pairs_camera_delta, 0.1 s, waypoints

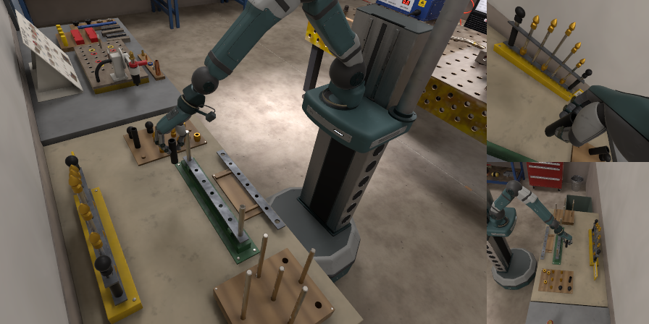R -219 -44 964, -6 72 69, -94 20 -28, 15, tips 15 30 124, 24 61 125, 7 61 125. Base. Camera 837, 5 -72 -69

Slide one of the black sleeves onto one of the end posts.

position x=+39 y=+15 z=-41 rotation rx=+0.2 ry=-3.4 rz=-3.3 grip=-15 thumb thumb_x=+0 thumb_y=+11 thumb_z=-3 index index_x=-1 index_y=-5 index_z=-2 middle middle_x=-1 middle_y=-4 middle_z=-2 | base forward=+0 left=+0 turn_left=+0.0
